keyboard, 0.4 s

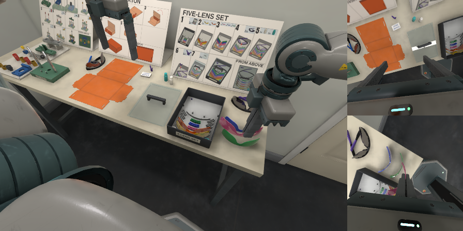R 221 409 273, 0 100 0, -4 0 -100, 2. L -194 304 551, 0 100 0, 85 0 -52, 128. Base. Camera 524, 0 77 64, 100 0 0

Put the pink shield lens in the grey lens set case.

R> a77 f5 w49 e2 x2
